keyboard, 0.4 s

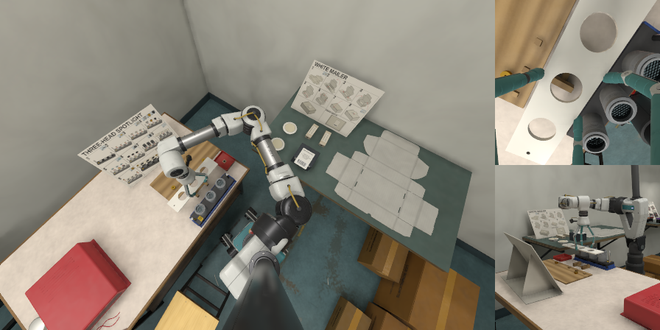R -271 856 216, 0 100 0, 82 0 -58, 88, tips 0 -59 199, 40 24 199, -39 24 199. Base. Camera 987, 0 93 36, 100 0 0

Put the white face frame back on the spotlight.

> d64 r3 s47 x15
